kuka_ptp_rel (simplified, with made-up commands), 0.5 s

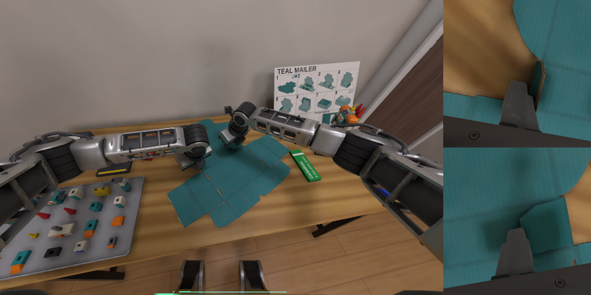R joints 66 17 -81 72 62 -65 18, 554 -27 797, 27 21 -94, 61 -79 0, 0. L joints 64 27 -87 101 47 -93 112, 446 110 798, 26 21 -94, 61 -79 0, 0. Torso joints 391. Base. Head 0 48. Camera 117 0 1262, 67 0 -74, 0 -100 0

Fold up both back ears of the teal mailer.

R: PTP_REL {A1 1.07, A2 1.24, A3 1.21, A4 0.82, A5 1.06, A6 -1.44, A7 -1.15}
R: GRIP(0.4)
L: PTP_REL {A1 0.56, A2 2.48, A3 1.16, A4 4.43, A5 0.82, A6 -2.24, A7 0.62}
SET_base({forward 0.3, left -0.1, turn_left -0.01})
